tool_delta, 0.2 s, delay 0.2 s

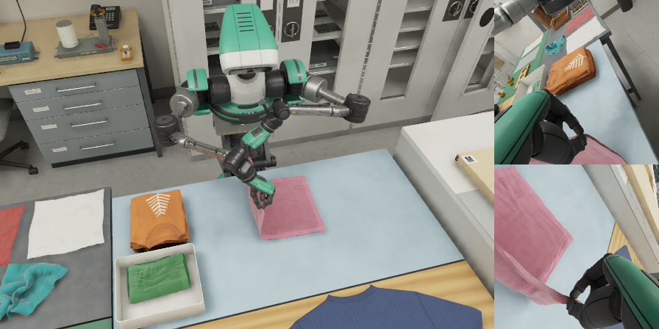R 41 1098 879, -7 95 -31, 98 13 17, 0, tips 15 40 123, 16 55 124, 7 45 64, -10 42 57, -22 41 52. L 2 1094 1132, -8 100 -3, 89 8 44, 0, tips 15 -40 123, 16 -55 124, 7 -45 63, -10 -43 56, -22 -42 51. Base. Camera 2077, 0 71 70, 100 1 0

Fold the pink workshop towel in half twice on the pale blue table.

R499544495500500500500t501503499i501497499m500500500r500500500l501501499 L489541497503500500500t501487495i502512495m500500500r500500500l501501501 B500500500
